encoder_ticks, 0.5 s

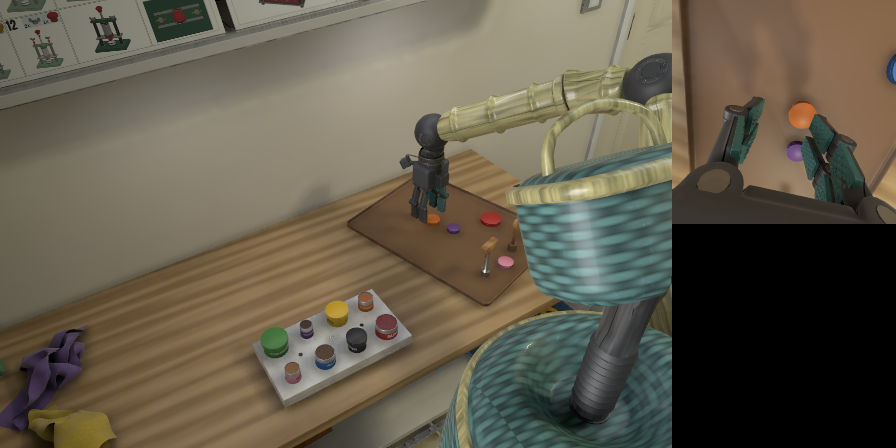R joints 124 29 39 91 -56 -62 19, 824 -201 67, -1 1 -100, 35 -94 -1, 57. Torso joints 517. Camera -194 346 949, 75 -21 -63, -32 -94 -7
3464,2378,2497,3079,1413,1342,2261,57,517

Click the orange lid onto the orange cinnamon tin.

3444,2386,2491,3051,1405,1347,2235,57,519
